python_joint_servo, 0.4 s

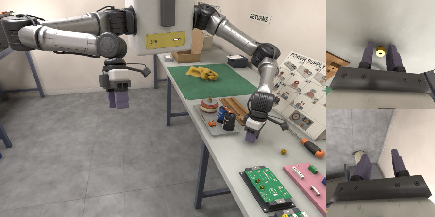R joints 94 68 -97 124 -113 78 -43, 485 -329 1110, 40 -8 -91, 90 24 37, 46. L joints 62 34 -84 82 -112 77 75, 559 201 870, 0 0 -100, 44 -90 0, 31. Torso joints 502. Base. Camera 1048 -411 1429, -79 33 -52, 38 92 0
right.servo_j([1.647, 1.180, -1.699, 2.171, -1.977, 1.362, -0.753])
right.gripper.move(0.046)
left.servo_j([1.083, 0.593, -1.472, 1.424, -1.948, 1.345, 1.314])
left.gripper.move(0.031)
torso.move(0.502)
base.move(0.000, 0.000, 0.000)

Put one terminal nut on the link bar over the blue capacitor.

left.servo_j([1.088, 0.598, -1.469, 1.436, -1.946, 1.353, 1.324])
left.gripper.move(0.010)
